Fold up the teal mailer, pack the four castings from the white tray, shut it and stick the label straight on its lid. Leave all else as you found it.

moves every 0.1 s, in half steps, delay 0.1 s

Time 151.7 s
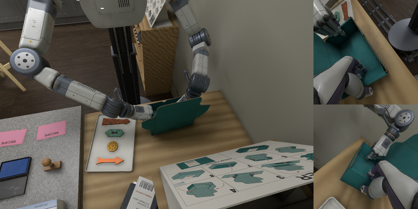C554 R493677355521598504595479524000t515536624i517554625m506546563r490543556l478542551e390602364 L541679369538591513586459530026t515481625i515423625m506457574r490458564l479460558e560627446

Lm500500498r500501499l500500499
L498506496t500493499i500508499m500500497r500500498
Lt501492499i501509499m500500497r500500498l501499498
L501504497501500502500t500491498i501510498r500500498
L504502498499500503500t500490498i501510498m500500498
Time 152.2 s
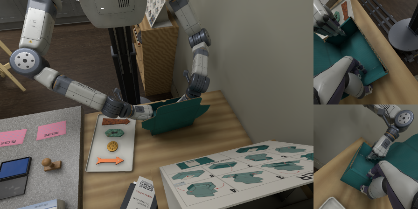C554 R493677355521598504595479524000t515536624i517554625m506546563r490543556l478542551e390602364 L541680369538591513586460531019t515476624i515427625m506457571r490459563l478460557e560627446

L506502499500500504500t500489498i501511498r500500498l500500499
L506502499500500504500t501490498i502513497m500500498l500500499
L508502499500500504500t501490498i502515497l500500499
L509502501499500503500t501489498i502517496r500499499
L509502501499500503500
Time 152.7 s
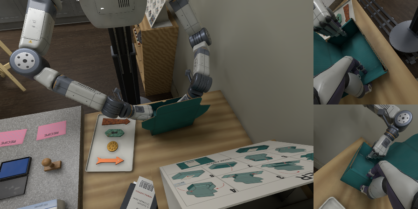C554 R493677355521598505595479524000t515536624i517554625m506546563r490543556l478542551e390602364 L542679369534593512588464531013t515471623i515429625m506456568r490459561l479460555e561626447

L509504501499500503500t501488497i502518495m500499499r500499499l500499499
L508504499500500504500t501487497i502520495r500500499
L508504499500500504500t501487496i503521494m500500498l500499499
L506502499500500504500t501486496i503521494m500500499r500500499l500500499
L506502499499500503500t502484495i504521493m500500499r500499499
